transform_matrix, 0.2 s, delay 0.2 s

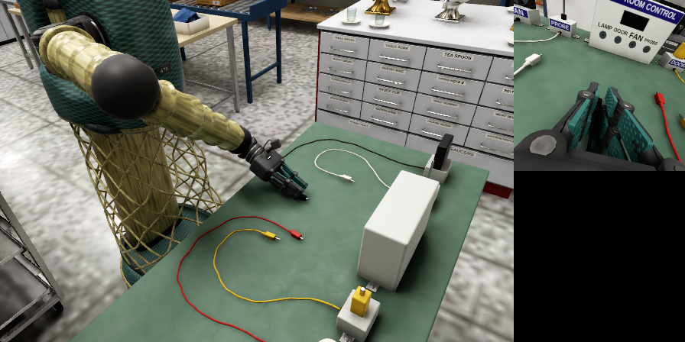R 710 -21 891, 90 1 -43, 1 -100 0, 13. Camera 1130 -725 1583, -50 62 -60, 81 59 -6
matrix: 0.434 0.009 0.901 0.710 0.000 -1.000 0.009 -0.021 0.901 -0.004 -0.434 0.891; gripper: 0.013

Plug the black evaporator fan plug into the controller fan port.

matrix: 0.436 0.009 0.900 0.756 -0.002 -1.000 0.011 -0.041 0.900 -0.006 -0.436 0.932; gripper: 0.000
